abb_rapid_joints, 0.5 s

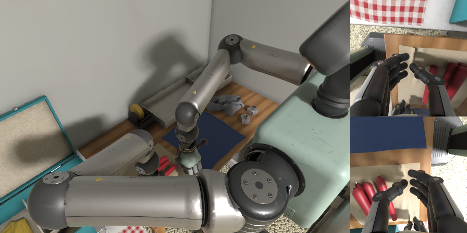R joints 93 -3 -111 101 -69 1 15, 376 76 39, -3 -1 -100, -100 1 3, 3, tips 0 -11 144, 23 8 146, 0 10 147, -23 8 147. L joints 100 52 -123 128 -66 -8 -18, 376 249 39, -4 0 -100, 100 -1 -4, 3, tips 0 11 144, 23 -8 146, 0 -10 147, -23 -8 146. Torso joints 709. Base. Camera -5 495 886, 53 -50 -69, -70 -71 -3
T_ROB_R: MoveAbsJ [93.2,-3.5,-110.6,101.2,-68.8,0.9,14.7], vmax, fine, tool0;
T_ROB_R: g_MoveTo 2.9;
T_ROB_R: Set_thumb [0.0,-10.7,144.4];
T_ROB_R: Set_index [23.0,7.7,146.4];
T_ROB_R: Set_middle [0.0,9.9,147.1];
T_ROB_R: Set_ring [-23.0,8.3,146.8];
T_ROB_L: MoveAbsJ [100.1,51.6,-123.3,127.7,-66.4,-8.1,-18.3], vmax, fine, tool0;
T_ROB_L: g_MoveTo 2.8;
T_ROB_L: Set_thumb [0.0,10.9,144.4];
T_ROB_L: Set_index [23.0,-7.8,146.2];
T_ROB_L: Set_middle [0.0,-9.6,146.8];
T_ROB_L: Set_ring [-23.0,-7.7,146.4];
Set_torso [708.8];
Set_base [0.0,0.0,0.0];

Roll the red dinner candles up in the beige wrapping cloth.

T_ROB_R: MoveAbsJ [92.6,-3.7,-110.8,102.2,-68.7,0.0,15.8], vmax, fine, tool0;
T_ROB_R: g_MoveTo 38.4;
T_ROB_R: Set_thumb [0.0,-30.4,144.5];
T_ROB_R: Set_index [23.0,28.2,146.4];
T_ROB_R: Set_middle [0.0,28.4,146.1];
T_ROB_R: Set_ring [-23.0,28.7,146.7];
T_ROB_L: MoveAbsJ [99.4,52.1,-123.7,128.9,-66.0,-9.9,-17.7], vmax, fine, tool0;
T_ROB_L: g_MoveTo 38.6;
T_ROB_L: Set_thumb [0.0,30.5,144.4];
T_ROB_L: Set_index [23.0,-28.4,146.1];
T_ROB_L: Set_middle [0.0,-28.4,146.8];
T_ROB_L: Set_ring [-23.0,-28.2,146.4];
Set_base [0.1,0.0,0.0];
